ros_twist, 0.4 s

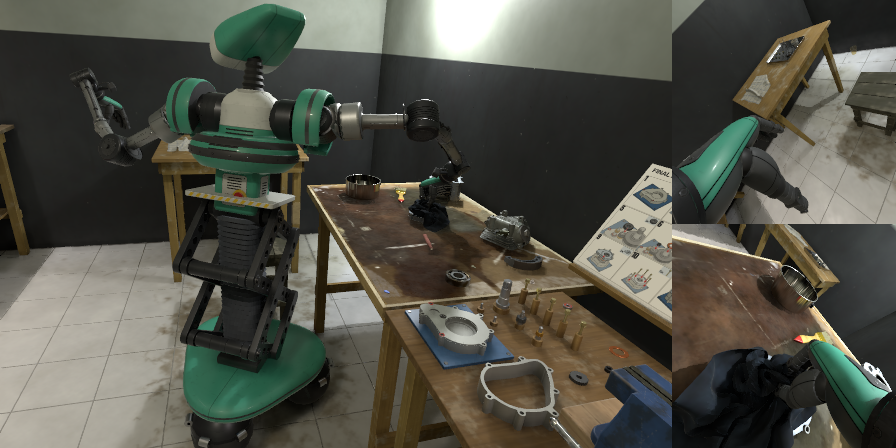R 411 -547 36, 1 1 -100, 58 81 1, 1, tips 16 36 125, 22 52 126, 4 52 126, -13 47 121, -28 49 109. L 241 677 228, 0 0 -100, -100 0 0, 96, tips 15 12 123, 21 -106 124, 4 -106 125, -13 -107 122, -28 -104 102. Base. Camera -1135 -585 581, 89 22 -39, 27 -96 6

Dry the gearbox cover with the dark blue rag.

right_twist: {linear: {x: -0.061, y: 0.081, z: -0.001}, angular: {x: 0.00, y: 0.00, z: 0.00}}
right_gripper: {position: 0.000}
right_thumb: {thumb_x: 0.000, thumb_y: 0.000, thumb_z: 0.000}
right_index: {index_x: 0.000, index_y: 0.000, index_z: 0.000}
right_middle: {middle_x: 0.000, middle_y: 0.000, middle_z: 0.000}
right_ring: {ring_x: 0.000, ring_y: 0.000, ring_z: 0.000}
right_little: {little_x: 0.000, little_y: 0.000, little_z: 0.000}
left_twist: {linear: {x: 0.000, y: 0.000, z: 0.000}, angular: {x: 0.00, y: 0.00, z: 0.00}}
left_gripper: {position: 0.096}
left_thumb: {thumb_x: 0.000, thumb_y: 0.000, thumb_z: 0.000}
left_index: {index_x: 0.000, index_y: 0.000, index_z: 0.000}
left_middle: {middle_x: 0.000, middle_y: 0.000, middle_z: 0.000}
left_ring: {ring_x: 0.000, ring_y: 0.000, ring_z: 0.000}
left_little: {little_x: 0.000, little_y: 0.000, little_z: 0.000}
cmd_vel: {linear: {x: 0.000, y: 0.000}, angular: {z: 0.000}}
